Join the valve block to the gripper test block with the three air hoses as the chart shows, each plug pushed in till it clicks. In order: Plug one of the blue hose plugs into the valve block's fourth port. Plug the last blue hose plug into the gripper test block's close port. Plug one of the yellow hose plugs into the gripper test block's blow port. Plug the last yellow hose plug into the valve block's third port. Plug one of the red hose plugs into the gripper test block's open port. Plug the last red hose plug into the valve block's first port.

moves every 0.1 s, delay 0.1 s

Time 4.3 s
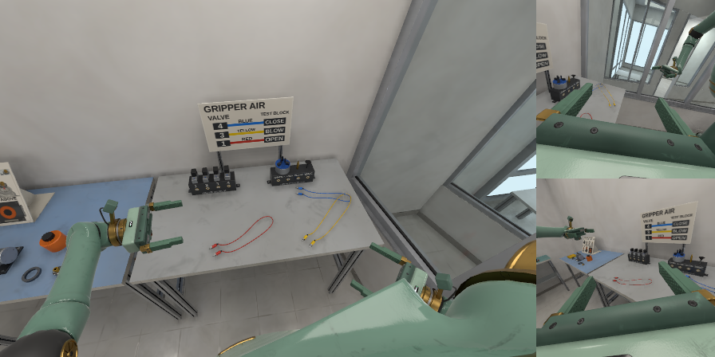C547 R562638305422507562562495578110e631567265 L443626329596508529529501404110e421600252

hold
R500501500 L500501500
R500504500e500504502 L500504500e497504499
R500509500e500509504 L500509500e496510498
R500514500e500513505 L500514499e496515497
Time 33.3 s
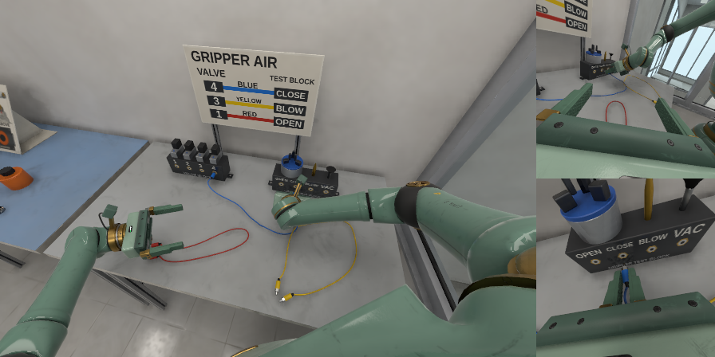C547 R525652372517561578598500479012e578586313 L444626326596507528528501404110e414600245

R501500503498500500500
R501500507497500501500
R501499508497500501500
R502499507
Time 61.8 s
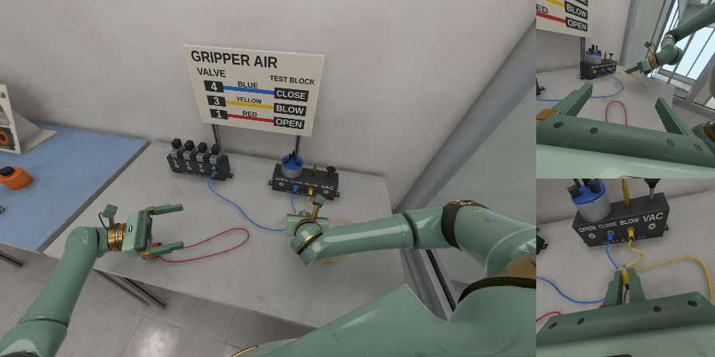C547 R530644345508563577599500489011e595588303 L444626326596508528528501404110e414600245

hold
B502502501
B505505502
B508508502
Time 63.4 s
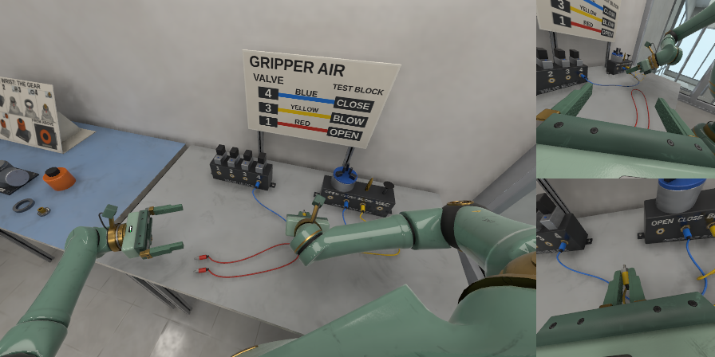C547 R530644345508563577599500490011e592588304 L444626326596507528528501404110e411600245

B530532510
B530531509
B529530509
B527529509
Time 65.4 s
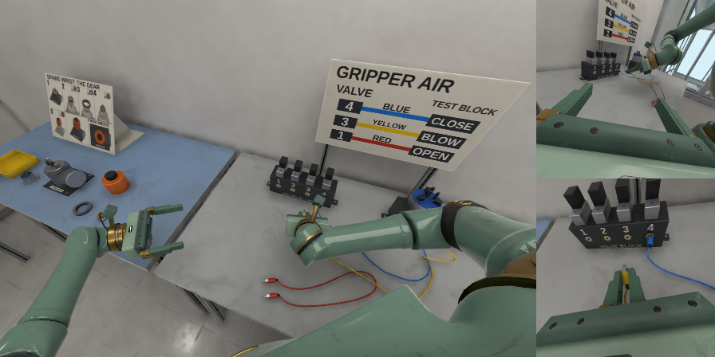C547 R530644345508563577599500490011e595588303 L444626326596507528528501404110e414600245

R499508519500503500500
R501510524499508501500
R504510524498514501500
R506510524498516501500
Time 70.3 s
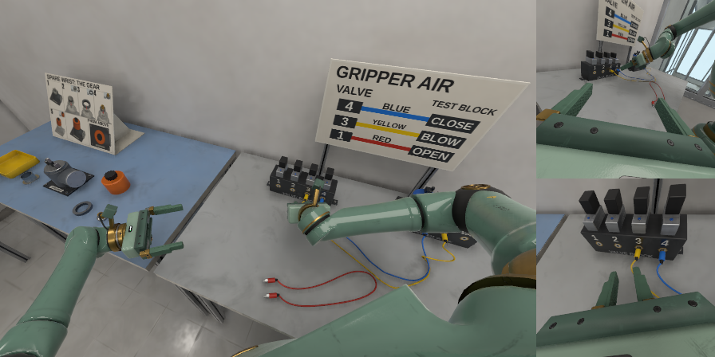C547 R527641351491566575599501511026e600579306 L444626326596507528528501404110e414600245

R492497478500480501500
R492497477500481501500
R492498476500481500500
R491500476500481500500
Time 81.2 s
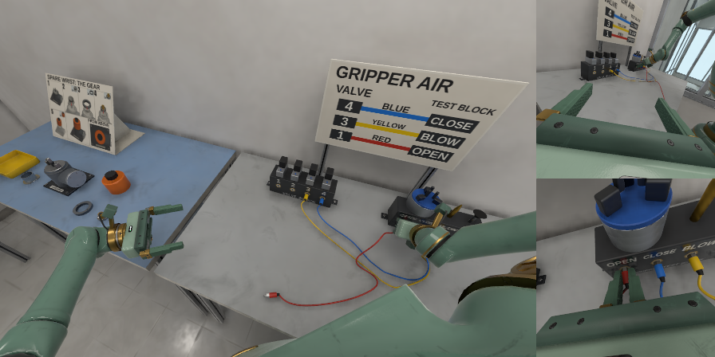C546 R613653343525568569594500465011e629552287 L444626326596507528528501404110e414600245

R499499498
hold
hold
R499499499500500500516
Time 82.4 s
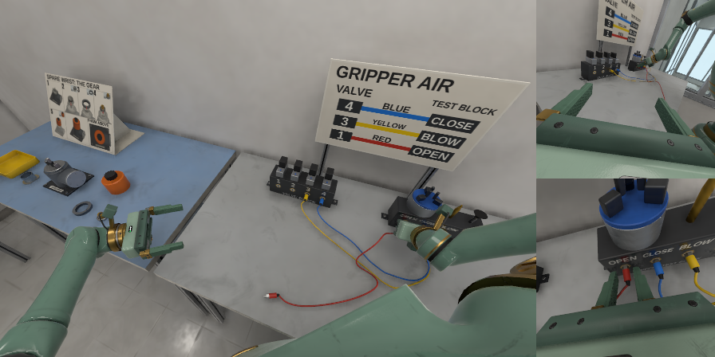C547 R611650340526567569594500465027e629550286 L444626326596508528528501404110e414600244

R480479481500489500500
R474482481501484500500
R470486482501482500500
R468490483501481500500
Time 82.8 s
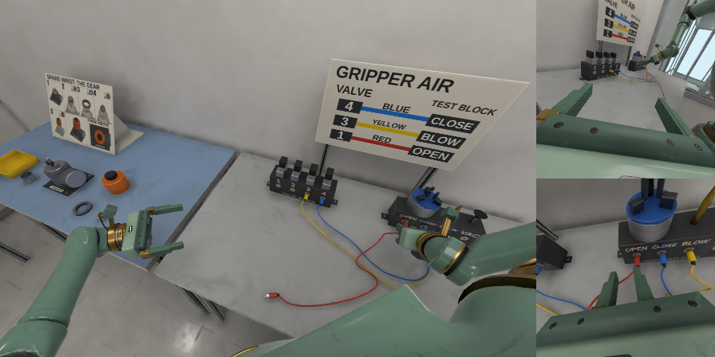C547 R600641331511567573599500485027e631542284 L444626326596507528528501404110e414600245

R466492483501480501500
R465494484500480501500
R464496484500481500500
R464498484501481500500
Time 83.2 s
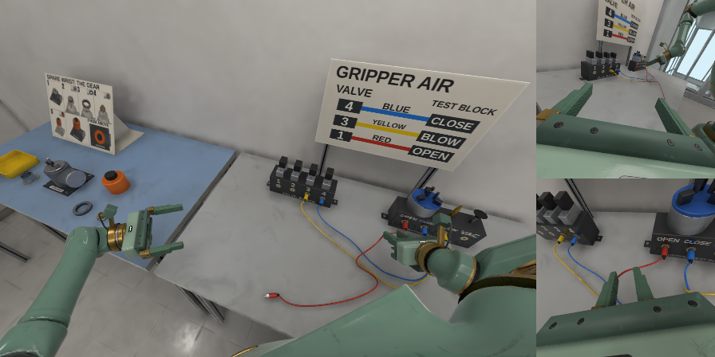C547 R585638324489566574599501514027e631541284 L444626326596507528528501404110e414600245

R463499484501480501500
R463500485500481501500
R463501485500481501500
R463501485500481500500
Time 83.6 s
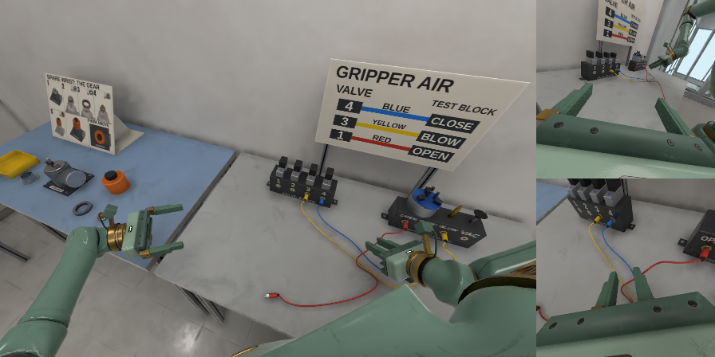C547 R570638317468565569591501541027e631544284 L444626326596507528528501404110e414600245

R463502485500481500500
R463502485500480501500
R464502485500480501500
R464503486500481501500
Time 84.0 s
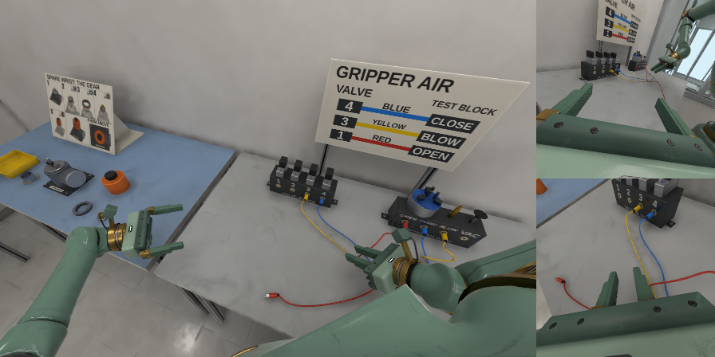C547 R554639310450565557576501565027e630549284 L444626326596508528528501404110e414600245

R464504485500481501500
R464504485500481500500e495516505
R464504485500481500500e493517507
R465506485500481501500e491519508
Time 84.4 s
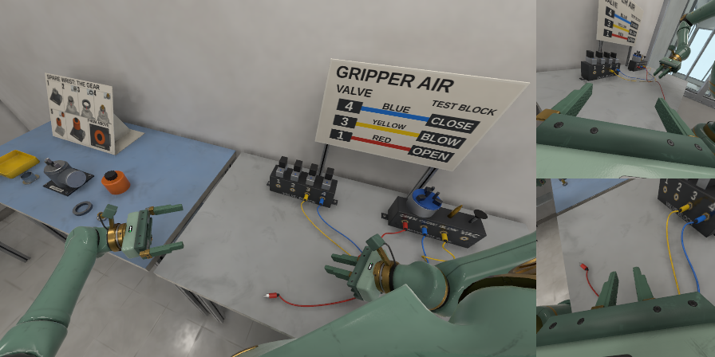C547 R538640304435564541554501584027e628557286 L444626326596508528528501404110e414600245

R466507485500481501500e490520508
R466508485500481500500e487520512
R466509485500481500500
R467511486500481500500
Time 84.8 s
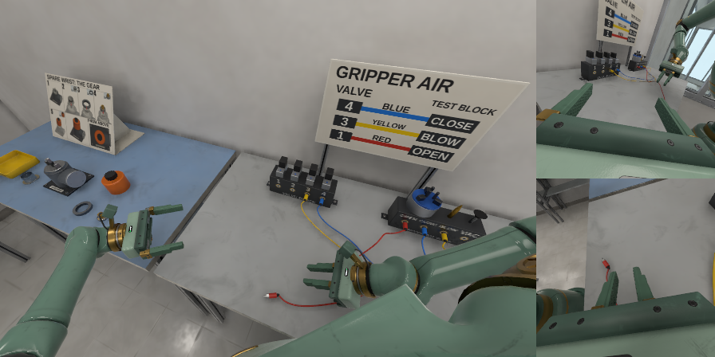C547 R523644297426563522529501596027e622566291 L444626326596508528528501404110e414600245

R468513487500481500500
R469515488500481500500
R471517489501481500500
R475518491501484500500
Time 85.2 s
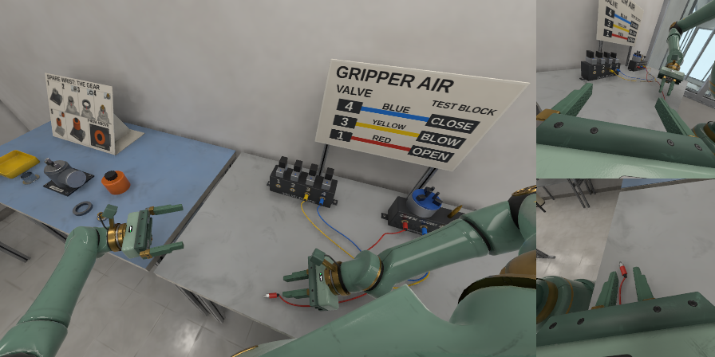C547 R511650292422563503504500600027e614572298 L444626326596508528528501404110e414600245

R480518494500489500500
R488513497500494500500
R495505499
hold
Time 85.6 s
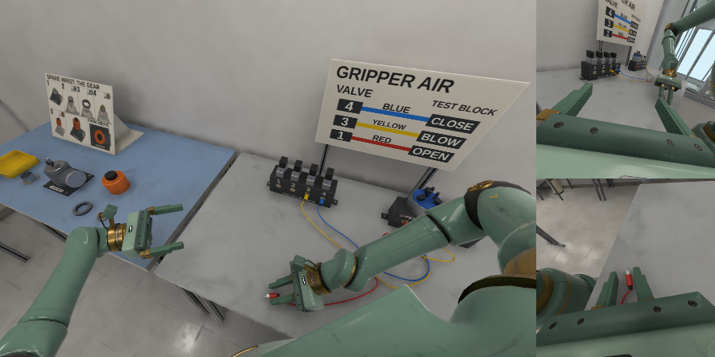C547 R504656290422563492489499599027e603577306 L444626326596508528528501404110e414600245

hold
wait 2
R500503500
R500507500499499500500
R500508500
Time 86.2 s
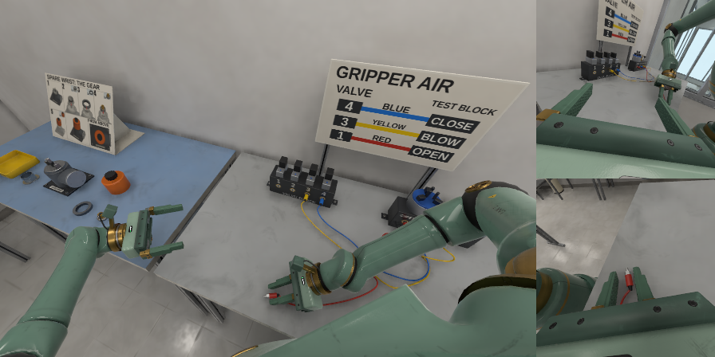C547 R504658290423563491489500599027e602578306 L444626326596507528528501404110e414600245

R500507501500499499500
R500507501
R500507500500500500500
R500505500
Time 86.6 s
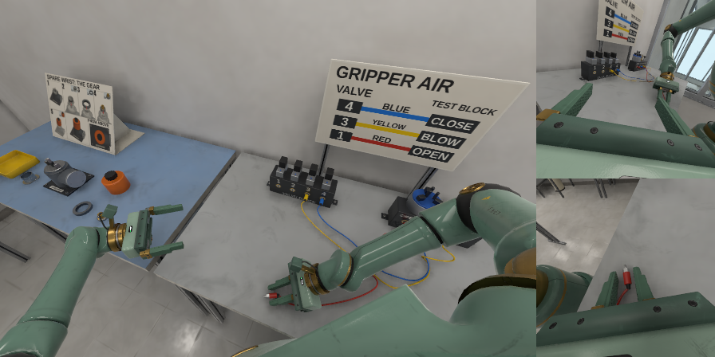C547 R504661290423563491488500599027e601579306 L444626326596507528528501404110e414600245

hold
R500502500500500500473
hold
hold
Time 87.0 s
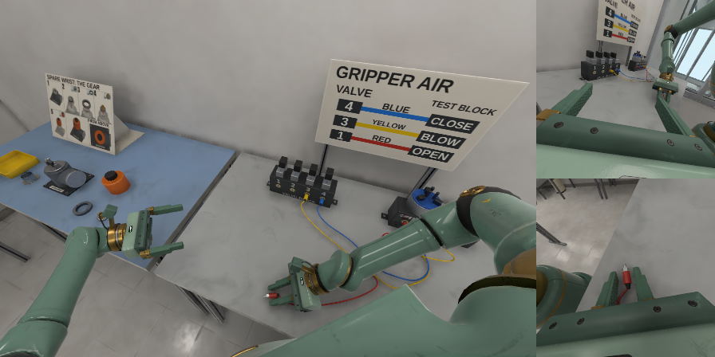C547 R504661290422562490488501599011e601580305 L444626326596507528528501404110e414600245

hold
hold
hold
R499491501500501499500
R499480504500504499500
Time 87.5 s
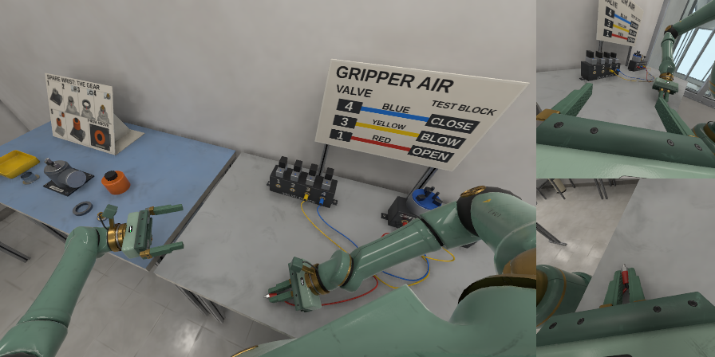C547 R504660291423563491489501599011e601579306 L444626326596507528528501404110e414600245

R498476509500510500500
R498477514500516500500
R497480518501519500500
R497483522501520500500
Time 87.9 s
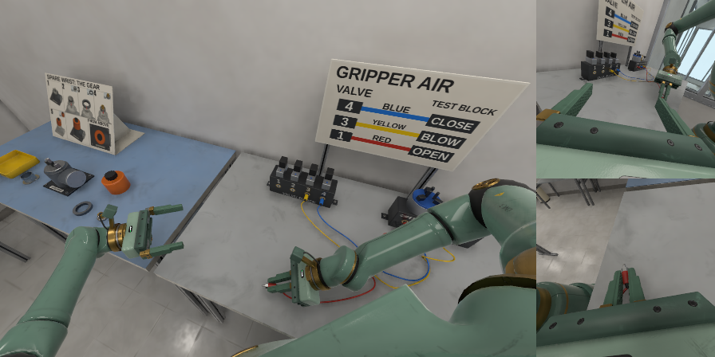C547 R503650296423564507509501600011e605576305 L444626326596507528528501404110e414600245

R497487525500520501500
R497490527500520501500
R497492528501519500500
R497494528501519500500
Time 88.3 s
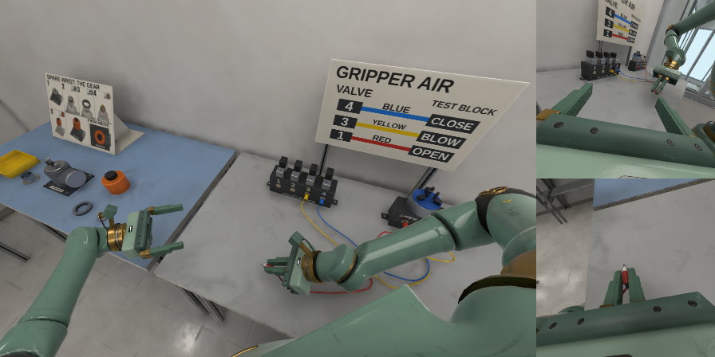C547 R501646308428563529538501593011e605579302 L444626326596507528528501404110e414600245

R497496528500520500500
R497498528500520500500
R498500528501520500500
R498500528501520500500
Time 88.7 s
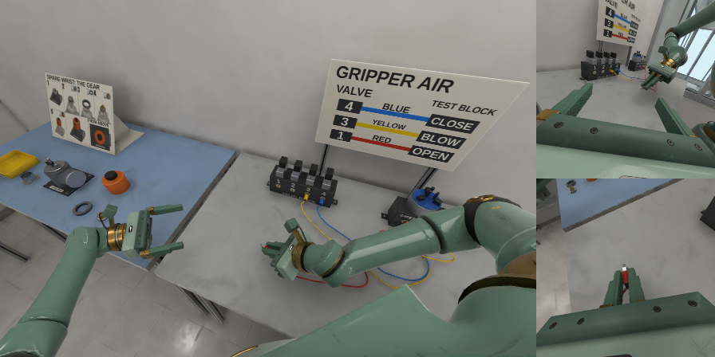C547 R500645319438563546560501580011e602583302 L444626326596508528528501404110e414600245

R498501527500520499500
R499501527500520499500
R499502527501519500500
R500502527501519500500
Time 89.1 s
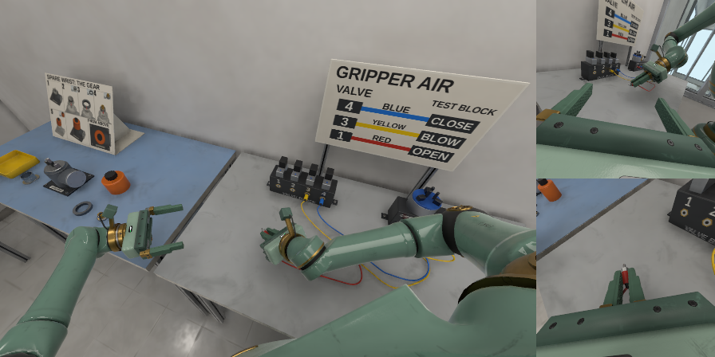C547 R499646333457564564583500556011e593591301 L444626326596508528528501404110e414600245

R500502526500520500500
R501502526500520500500
R502502526500519500500
R502502526500519499500
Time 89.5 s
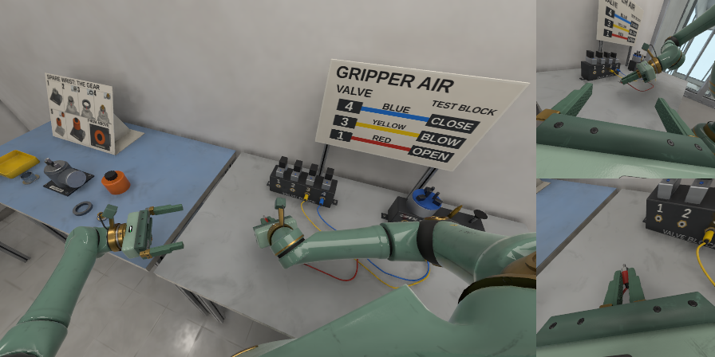C547 R500647344477564573596501530011e584598299 L444626326596508528528501404110e414600245

R503503525500520499500
R504503525501520500500
R505503525501519500500
R505504524500519500500
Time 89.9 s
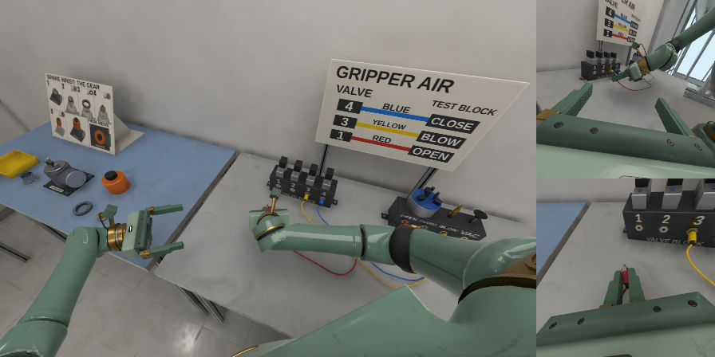C547 R502649356500564577600500500011e572602298 L444626326596508528528501404110e414600245

R506504524500520500500
R507504524501519500500
R507505524501517500500
R508505523500514500500
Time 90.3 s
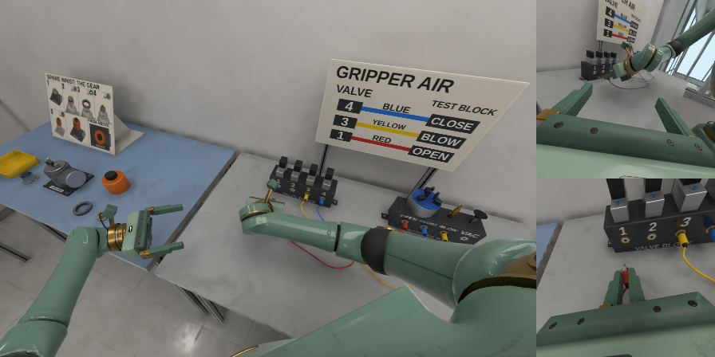C547 R505651366522564574596500472011e559603299 L444626326596508528528501404110e414600245

R507504521500508500500
R506504518
R504502511
hold
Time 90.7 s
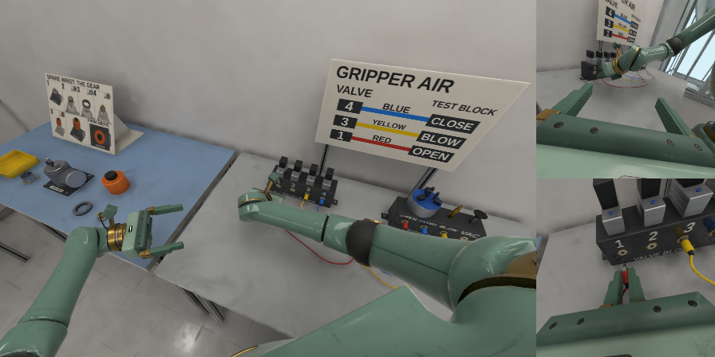C547 R507653374527564572594499465011e554601301 L444626326596508528528501404110e414600244

hold
hold
hold
R502499503497500501500
R503498506495500502500e504494508
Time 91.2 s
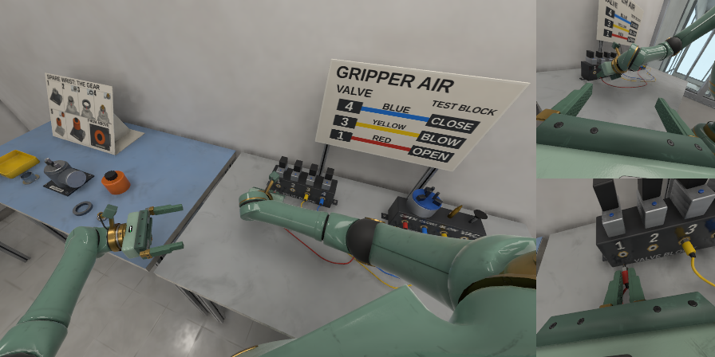C547 R507653375526565571594500466011e555601302 L444626326596507528528501404110e414600245

R503498508496500502500
R503499507
R503499506
R502499505
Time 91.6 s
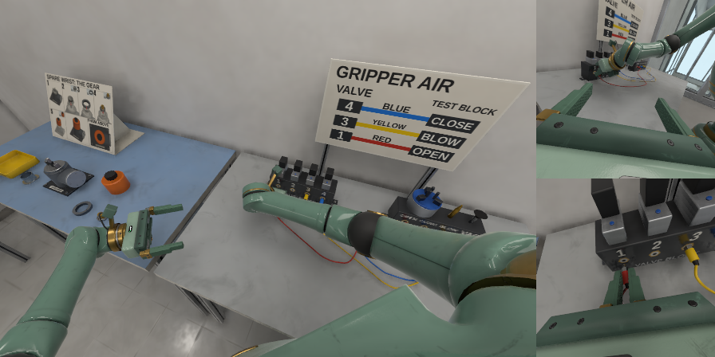C547 R509652378525568569594500466011e556599305 L444626326596507528528501404110e414600245

R502499506
R503499507
R503499507
R503500509
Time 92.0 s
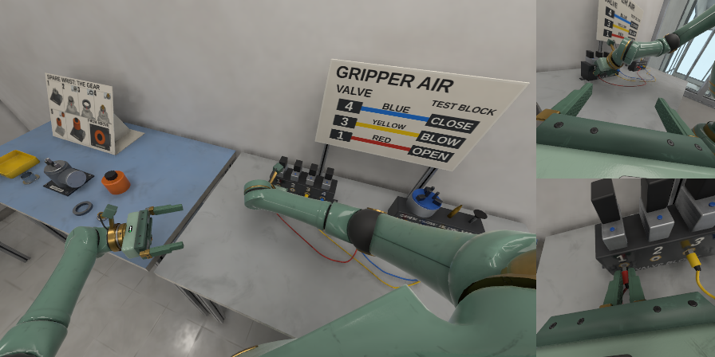C546 R509652380525568569594500466011e555598306 L444626326596507528528501404110e414600245

R503500510
R504500510
R503500508
hold
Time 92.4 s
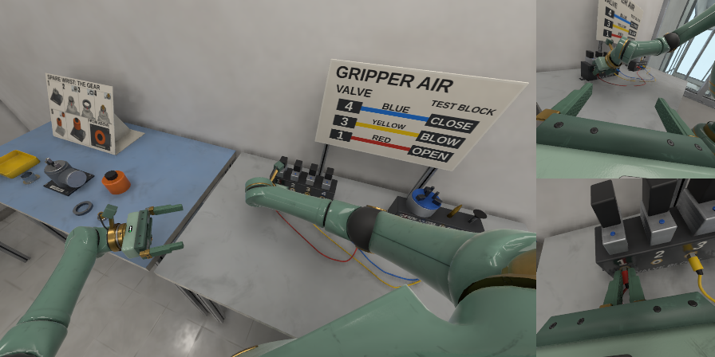C546 R510652382525569568594500466011e555597307 L444626326596507528528501404110e414601245

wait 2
R501500503
R499500499
R499500498
hold
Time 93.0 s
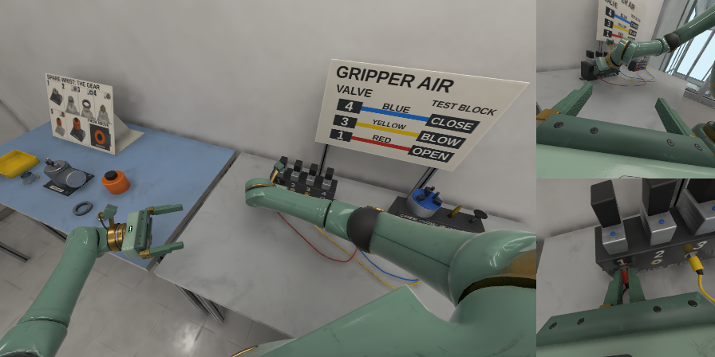C547 R510652381526568569594500465011e555597306 L444626326596507528528501404110e414600245

hold
R499499498500500500516
hold
hold
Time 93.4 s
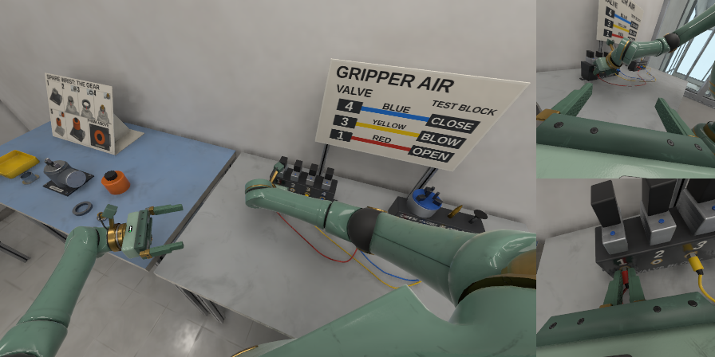C547 R509652380526568569594500466027e555598305 L444626326596508528528501404110e414600244

hold
hold
R500499499
R499496497
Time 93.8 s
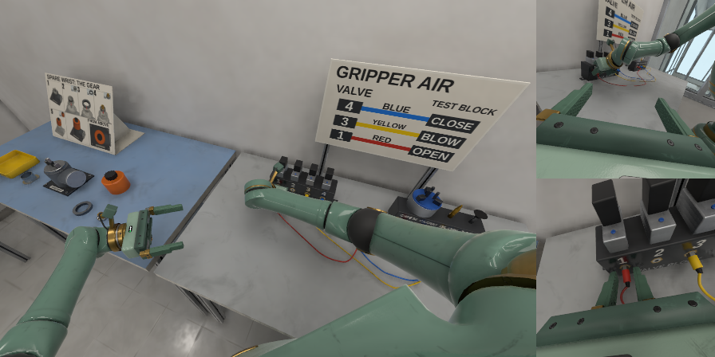C547 R509652380526568569594500466027e555598306 L444626326596507528528501404110e414600245

R497489492
R495481485500500500512
R492474477
R489470470500500500540
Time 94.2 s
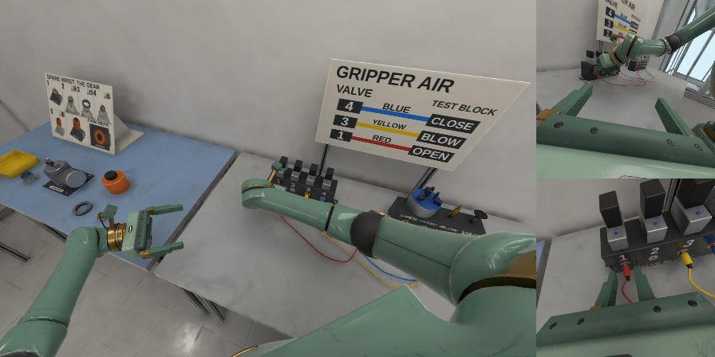C547 R507645374525568569594500466039e557600303 L444626326596507528528501404110e414600244

R486469464500500500540
R484471460500500499540
R484475460500500499531
R485479463
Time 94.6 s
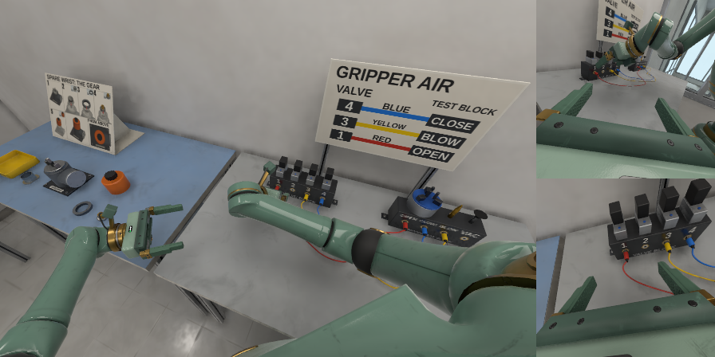C547 R501632358524568569594500467110e555606295 L444626326596507528528501404110e414600245

R488485469
R491490476
R495494487
hold
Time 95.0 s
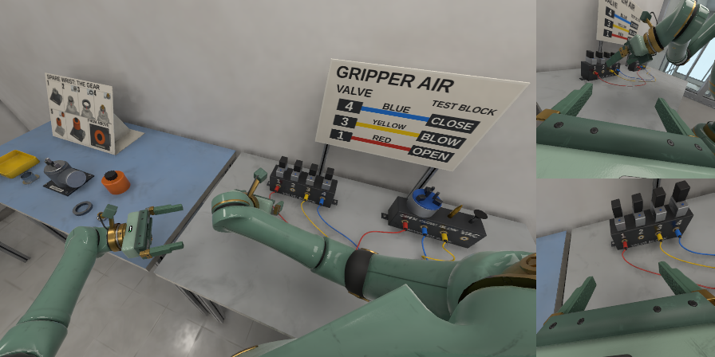C547 R498627348525568569594500466110e550609288 L444626326596507528528501404110e414600245

R500500499
hold
hold
hold
hold
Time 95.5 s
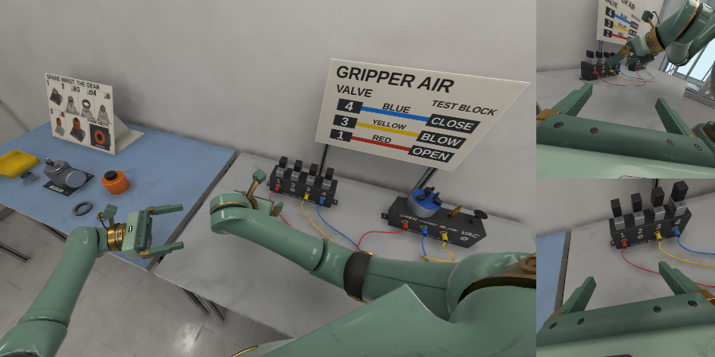C547 R497627347525568569594500466110e550609287 L444626326596507528528501404110e414600245

R499499499
hold
hold
hold
hold
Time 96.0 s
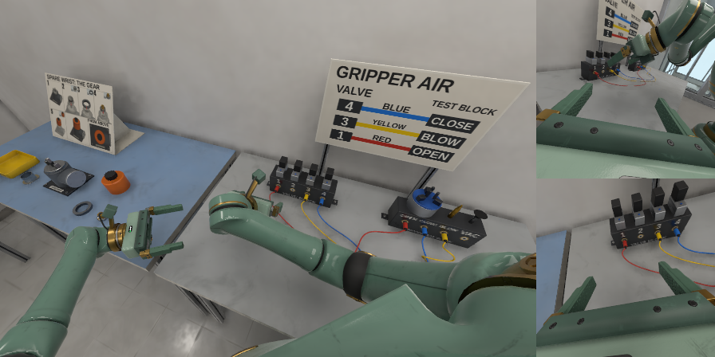C547 R497627347525568569594500466110e549609287 L444626326596507528528501404110e414600245

hold
hold
hold
hold
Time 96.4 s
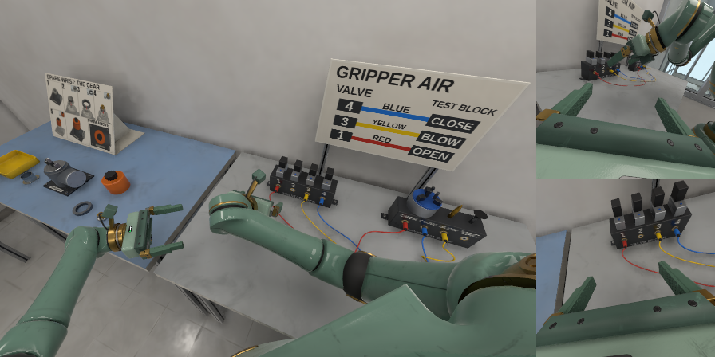C547 R497627347525568569594500466110e549609287 L444626326596507528528501404110e414600245

hold
hold
hold
hold
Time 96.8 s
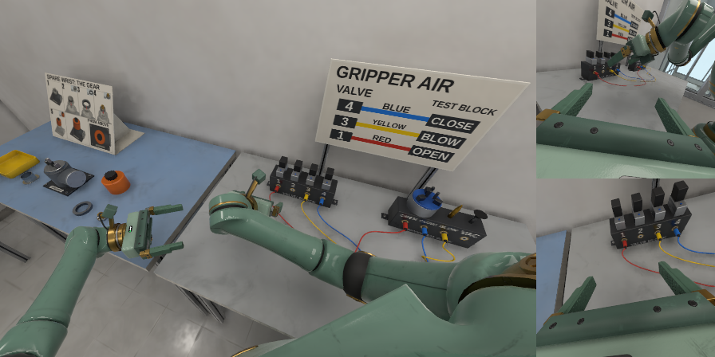C547 R497627347525568569594500466110e549609287 L444626326596507528528501404110e414600245

done
